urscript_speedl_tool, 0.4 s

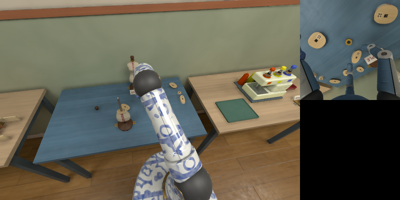R -40 693 626, -5 99 11, -51 -12 85, 111, tips 0 -111 127, 35 19 147, -35 19 147. Base. Camera 803, 0 76 66, 100 0 0

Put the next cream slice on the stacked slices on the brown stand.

speedl(in_tool([0.000, 0.000, -0.001, 0.00, 0.00, 0.00]), a=5)
rq_move(56)
set_thumb([0.000, 0.000, 0.000])
set_index([0.000, 0.000, 0.000])
set_middle([0.000, 0.000, 0.000])
set_base([0.031, -0.009, 0.000])
